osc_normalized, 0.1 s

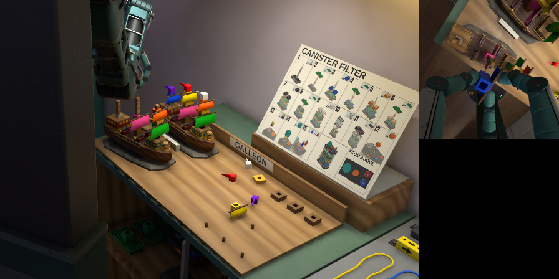R 538 183 1045, 8 -11 -99, -33 -94 8, 29, tips 0 -26 153, 19 11 151, -18 10 152. Base. Camera -795 -590 1705, 82 32 -48, 39 -92 6

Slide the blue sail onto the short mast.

[0.073, 0.116, -0.073, -0.001, 0.003, 0.016, 0.81, 0.000, 0.000, 0.000, 0.001, -0.006, 0.006, -0.006, 0.000, 0.001, 0.000, 0.000, 0.000]
